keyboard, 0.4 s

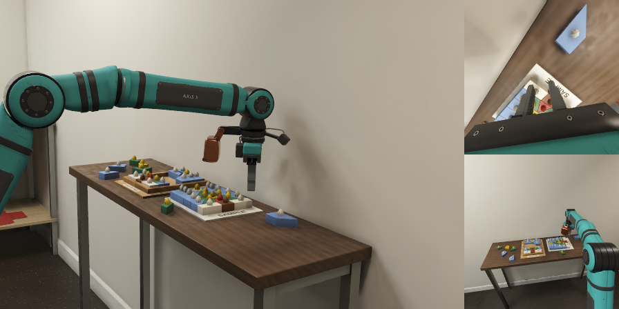R 62 358 1422, 0 100 0, -6 0 -100, 28. Camera 437, 0 19 98, 100 -3 0

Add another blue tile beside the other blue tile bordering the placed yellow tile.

> d48 f6 s60 e7
